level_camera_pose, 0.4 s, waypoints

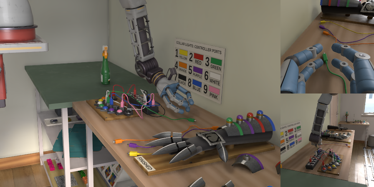R 181 395 1265, 60 48 -64, -73 0 -68, 17, tips 18 -16 146, 18 17 146, -18 16 146, -18 -17 147. Base. Camera 451, 0 26 96, 100 -1 0
R545599566560548436427500432017t500500500i500500500m500500500r500500500 B500500500

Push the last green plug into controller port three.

R546600566559548436426501433017r500501500
